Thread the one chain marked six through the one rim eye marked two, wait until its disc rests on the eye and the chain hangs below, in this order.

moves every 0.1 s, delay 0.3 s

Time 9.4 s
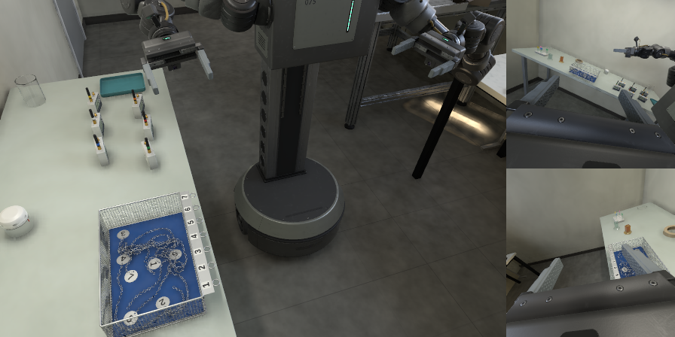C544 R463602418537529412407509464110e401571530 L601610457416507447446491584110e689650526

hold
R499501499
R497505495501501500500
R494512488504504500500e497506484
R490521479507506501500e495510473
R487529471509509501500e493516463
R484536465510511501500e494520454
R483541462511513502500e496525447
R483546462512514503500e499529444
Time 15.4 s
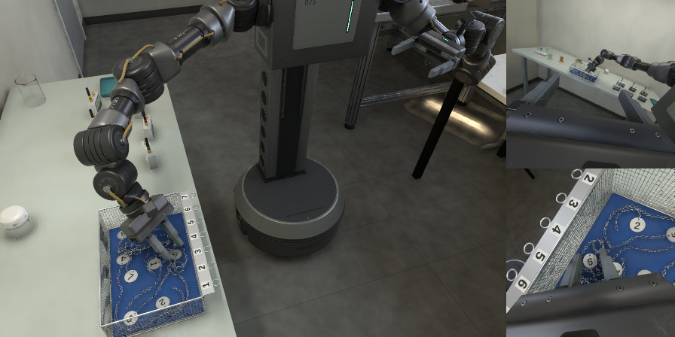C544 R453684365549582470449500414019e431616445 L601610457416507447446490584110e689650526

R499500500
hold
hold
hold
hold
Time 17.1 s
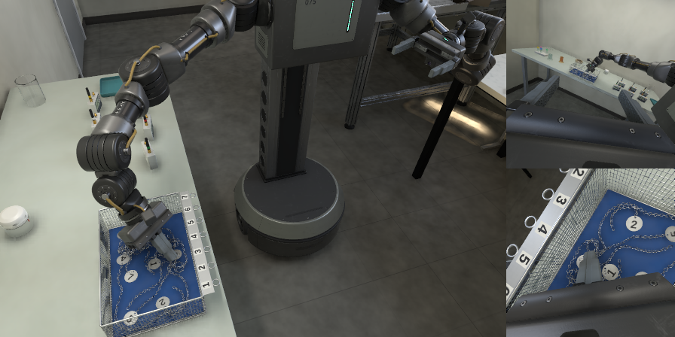C544 R452687364548582470448500415000e434615443 L601610458416507447446491584110e689650526

hold
hold
hold
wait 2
R499503497500500499500
R496504493500499499500
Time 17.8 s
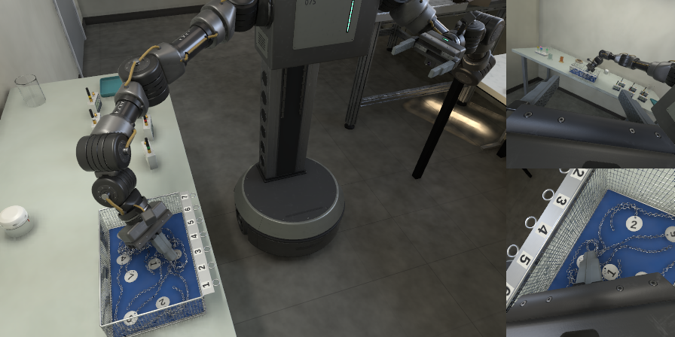C544 R452687364548582470448500415000e434615443 L601610457416507447446491584110e689650526

R495506491e530496479
R494505489
R493505489
R492504489
R495499492
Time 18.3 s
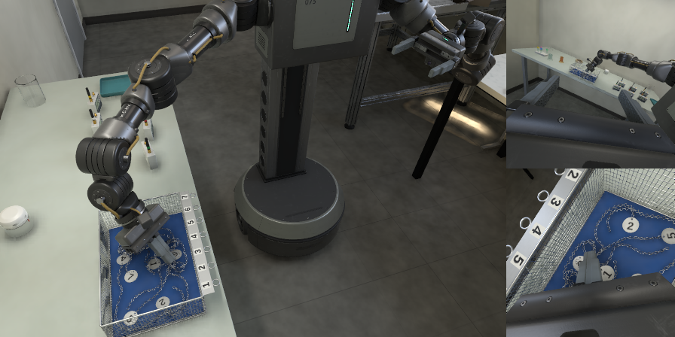C544 R451687361550581471449501414000e443613436 L601610458416507447446491584110e689650526

R497494497
R501494502e487494507
R503493506e478494511
Re482496509
R501496503
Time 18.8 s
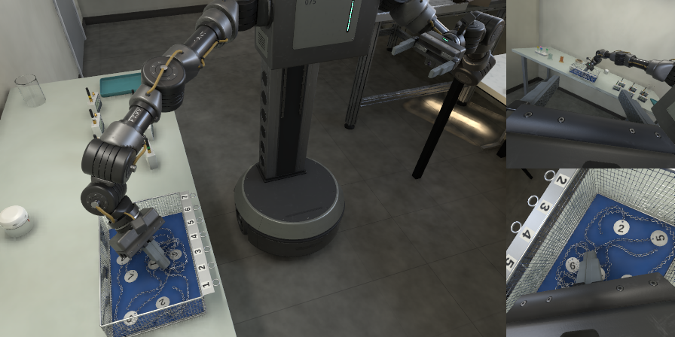C544 R449686359550582471449501414000e447612434 L601610457416507447446490584110e689650526

hold
hold
hold
R503501506500500499540
R505500510500500500500
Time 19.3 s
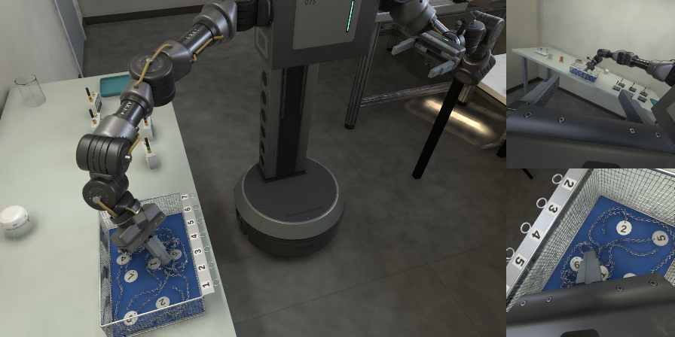C544 R450684360549582471449500414000e441611437 L601610457416507447446490584110e689650526

R505498513
R505496512
R504498509
hold
hold
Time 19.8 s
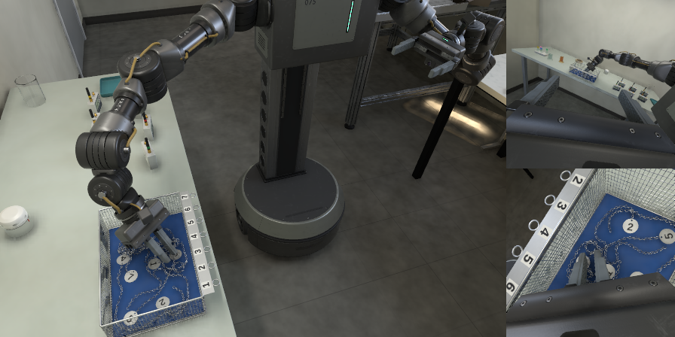C544 R452684364549582471449500414022e434612442 L601610457416507447446490584110e689650526

hold
hold
hold
hold
R501500500499500500494
R501500502499496499500
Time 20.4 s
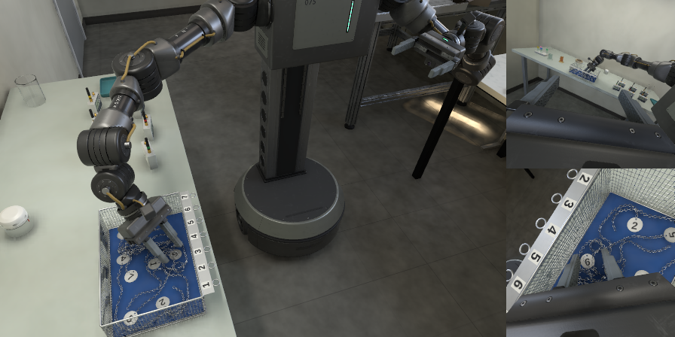C544 R452684365549582471449500414040e430612445 L601610457416507447446490584110e689650526

R502502504499492498500
R503502504499493499500
R503503503
R502503504500499500500
R501503504
R500503503
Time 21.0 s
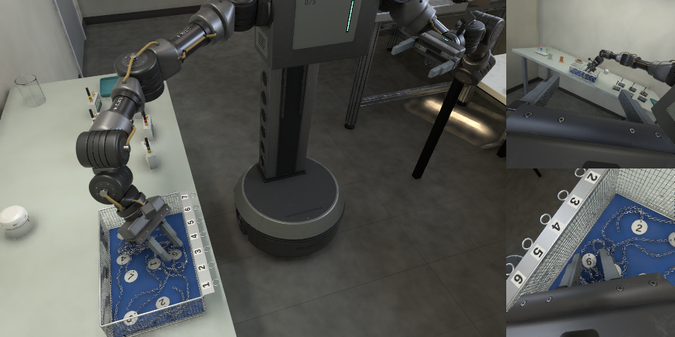C544 R453685366553581473455500411034e431612444 L601610457416507447446490584110e689650526

R500505501
R500506500
R500506500
R500506501
R500506501
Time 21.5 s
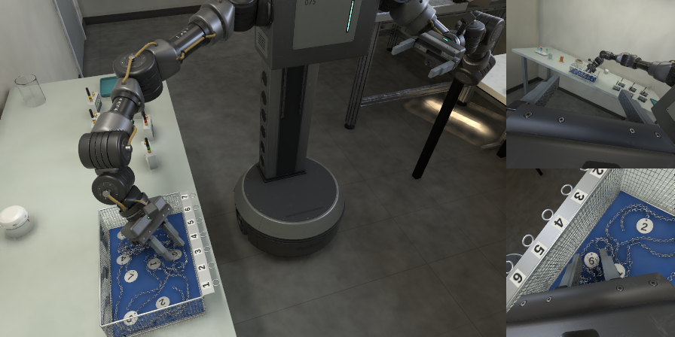C544 R454686367553581474456500410034e431613445 L601610457416507447446490584110e689650526

R500505500
R500505500
R501507500
R500500500
hold
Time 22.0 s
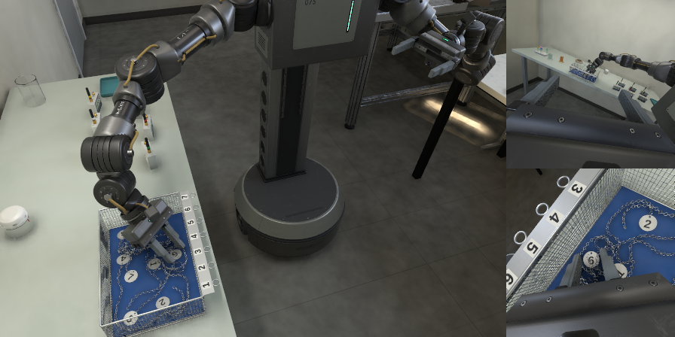C544 R454689368553581474456500410034e431615445 L601610457416507447446491584110e689650526

R500501499
hold
hold
hold
hold
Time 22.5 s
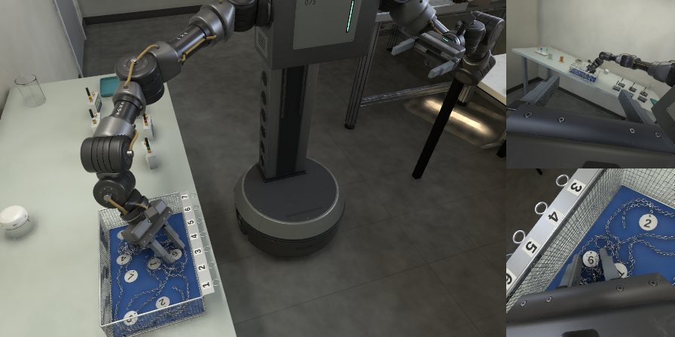C544 R454689368553581474456500410034e431614445 L601610457416507447446490584110e689650526

hold
hold
hold
R501501500500500500496
hold
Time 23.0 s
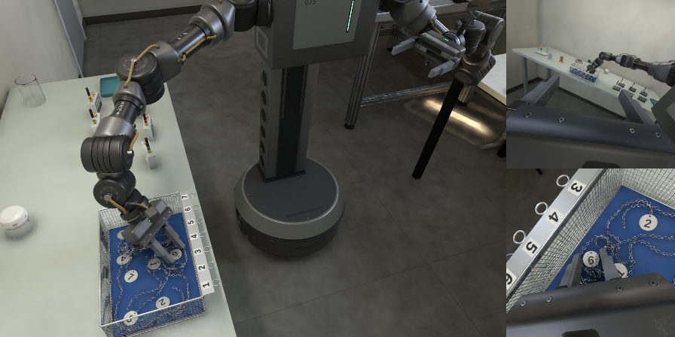C544 R454689368553581474456500410034e431614445 L601610457416507447446491584110e689650526

R500501499500500500496
R500501499500500500496
hold
R500502500
hold
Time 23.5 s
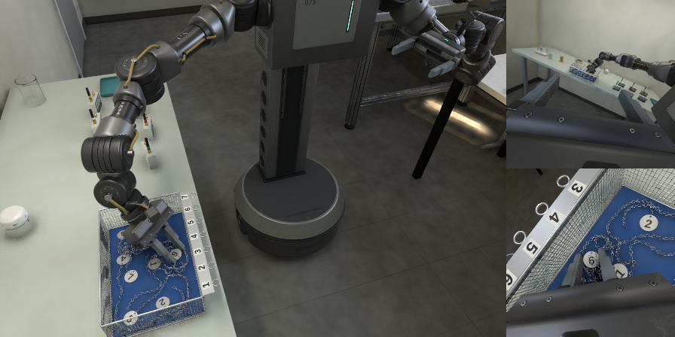C544 R454689368553581474456500410028e431615445 L601610457416507447446491584110e689650526

hold
R500500500
hold
hold
hold
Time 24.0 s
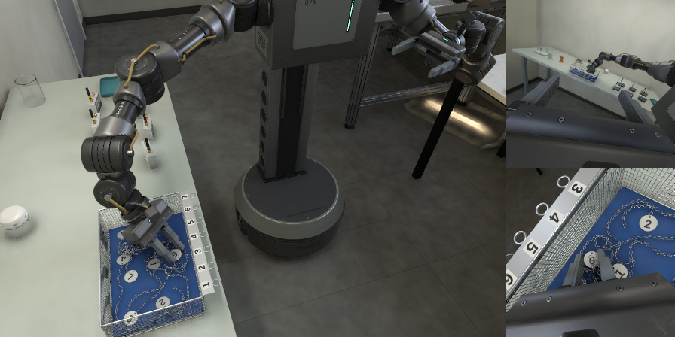C544 R454689368553581474456500410027e431615445 L601610457416507447446490584110e689650526

R500501500500500500509
R500501499
R500502499
hold
R501501500
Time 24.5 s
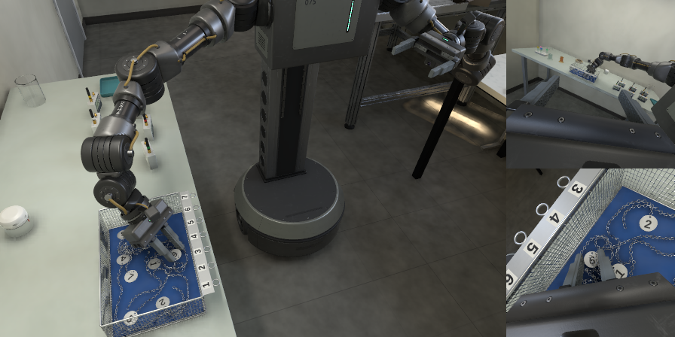C544 R454689368553581474456500410032e431614445 L601610457416507447446490584110e689650526

R502501499
R503501498
R504501498
R504501497
R503499498
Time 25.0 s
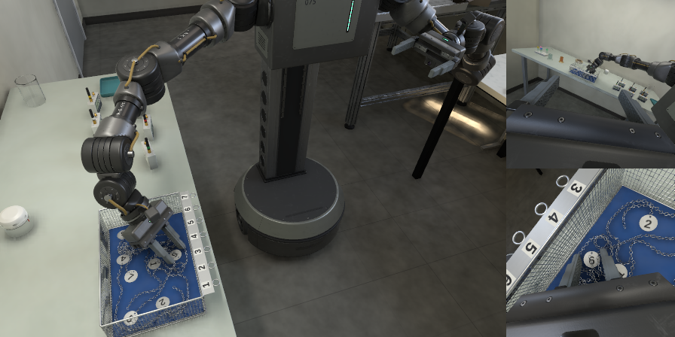C544 R454689367553581474456500410035e432615444 L601610457416507447446491584110e689650526

R501497499
R497496501
R495497503
R496499503
hold
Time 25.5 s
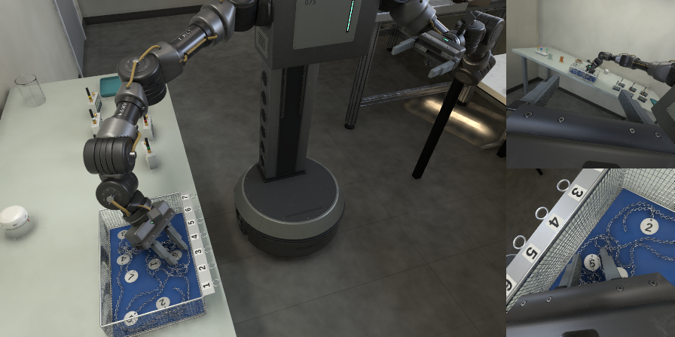C544 R455689367553581474456500410035e433614444 L601610457416507447446490584110e689650526

hold
R500500500
hold
hold
hold
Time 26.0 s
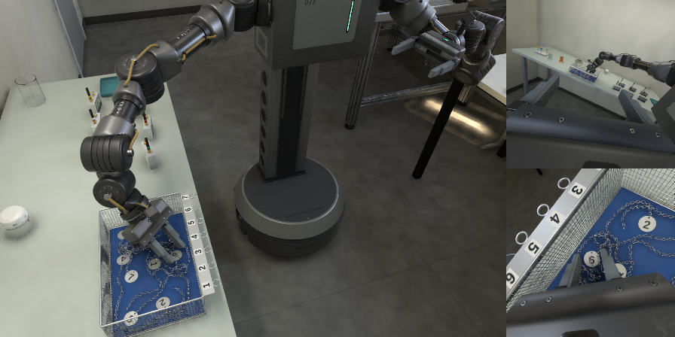C544 R454688367553581474456500410035e431614445 L601610457416507447446490584110e689650526

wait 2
R501501499
R501503499
R501504499
R500505500
R500504500
R500506500
R500500500
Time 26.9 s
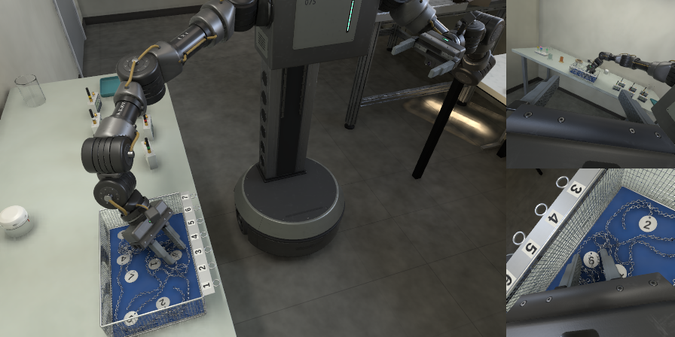C544 R454689367553581474456500410035e432614444 L601610457416507447446490584110e689650526

hold
hold
hold
hold
hold
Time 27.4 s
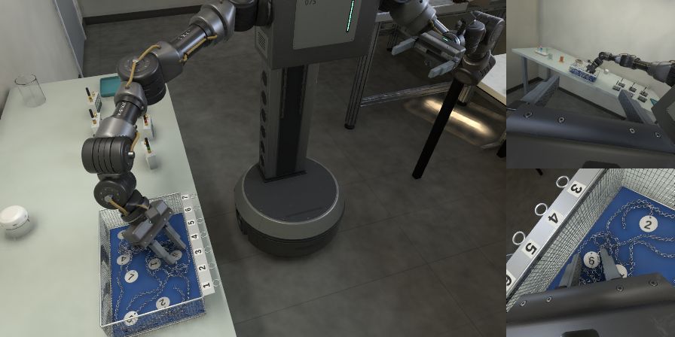C544 R454689367553581474456500410035e432614444 L601610457416507447446490584110e689650526

hold
hold
R500495501
R500491501
R500491501
hold
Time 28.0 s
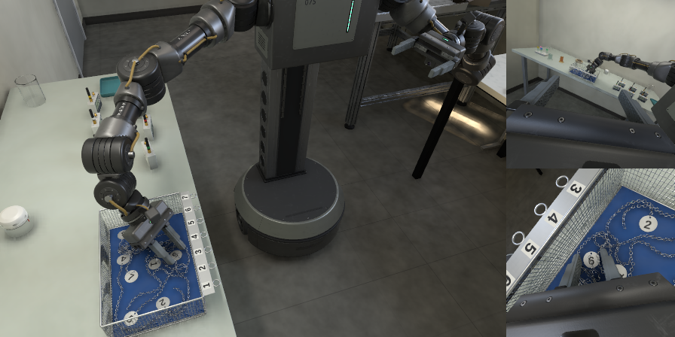C544 R454689367553581474456500410035e432614444 L601610457416507447446490584110e689650526

hold
hold
hold
R502500502500500500496
R504500504
R503502504
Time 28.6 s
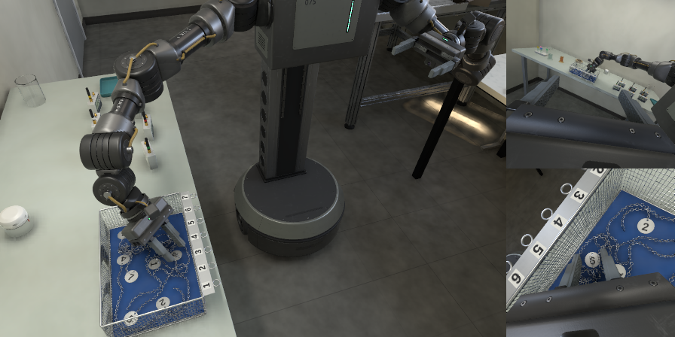C544 R454687367553581474456500410035e431613445 L601610457416507447446490584110e689650526

R502504501500500500496
R500504498
R499502497500500500497
R498501495
R497501494
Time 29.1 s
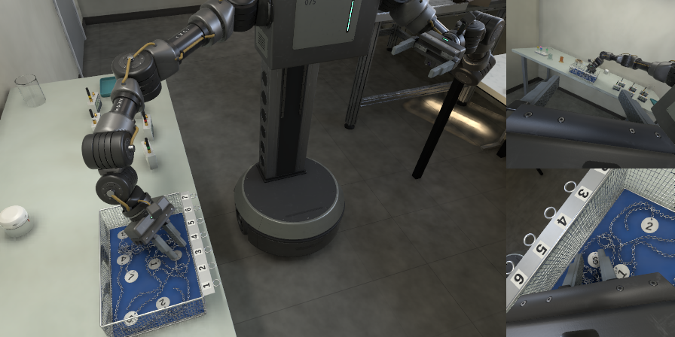C544 R455687368553581474456500410027e429614446 L601610457416507447446491584110e689650526

R497501493
R497501493
R498499495
R499497498
R502498505
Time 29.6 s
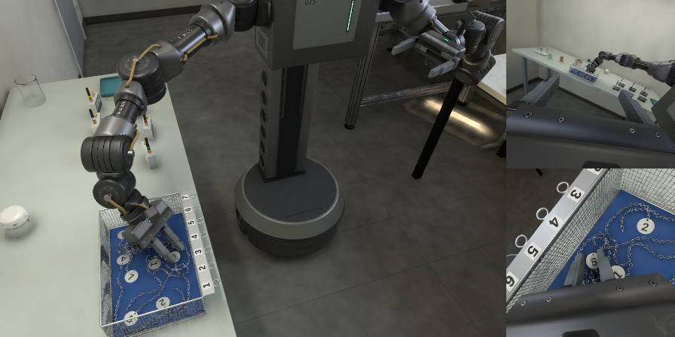C544 R454688366553581474456500410024e433614443 L601610457416507447446491584110e689650526

R504498509
R503498508
R501498504
hold
hold
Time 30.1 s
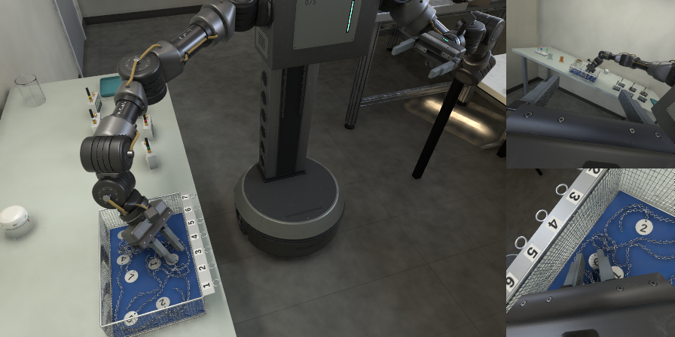C544 R455687366553581474456500410024e432614444 L601610457416507447446490584110e689650526

hold
R500500501
R500501502
R500502502
R500503501
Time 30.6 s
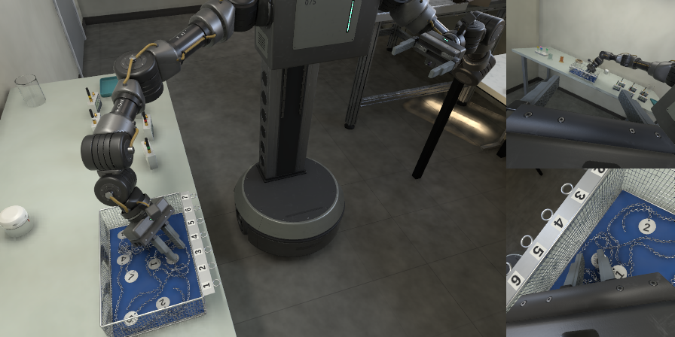C544 R455687367553581474456500410024e431614445 L601610457416507447446490584110e689650526

R500504501
R500505501
R500505500
R500500500
hold
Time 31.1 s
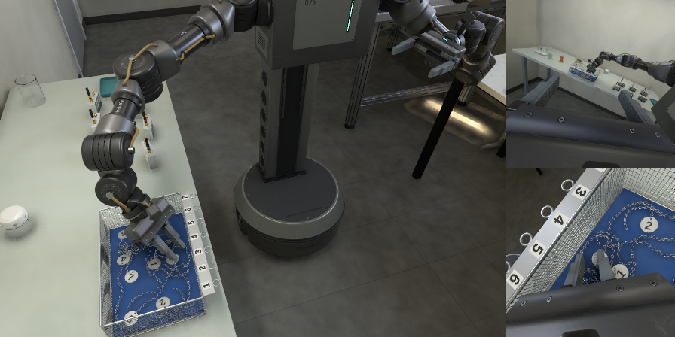C544 R455688368553581474456500410025e430614446 L601610457416507447446490584110e689650526

hold
hold
hold
hold
hold
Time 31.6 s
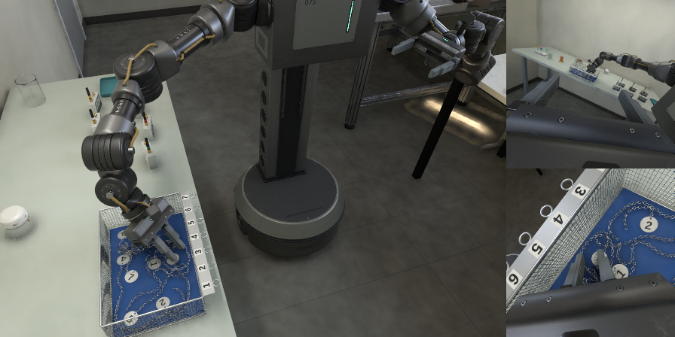C544 R455688368553581474456500410024e430614446 L601610457416507447446490584110e689650526

hold
hold
hold
hold
hold
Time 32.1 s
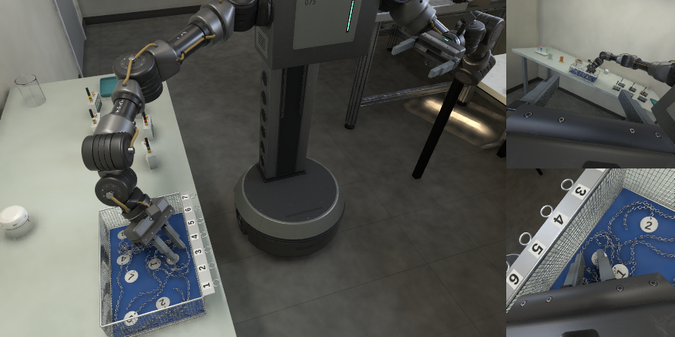C544 R455688368553581474456500410025e430614446 L601610457416507447446491584110e689650526

hold
hold
hold
hold
hold
hold
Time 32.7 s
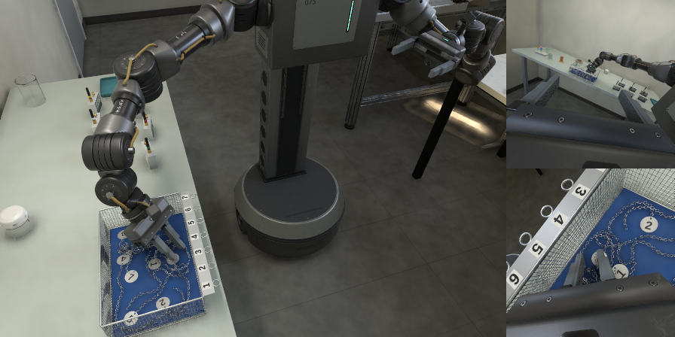C544 R455688368553581474456500410025e430614446 L601610457416507447446490584110e689650526

hold
hold
hold
hold
hold
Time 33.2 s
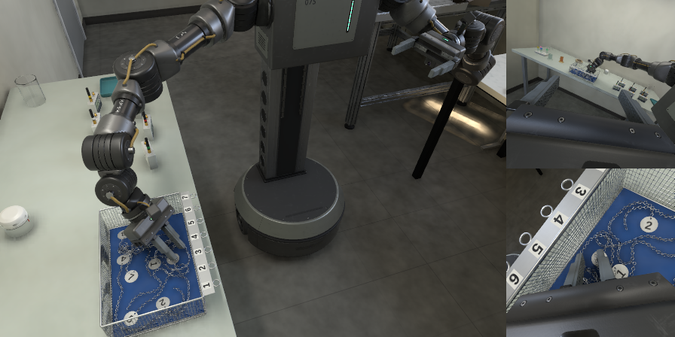C544 R455688368553581474456500410025e430614446 L601610457416507447446490584110e689650526

R501498500
R502495500
R504495498
R506497497
R505499497
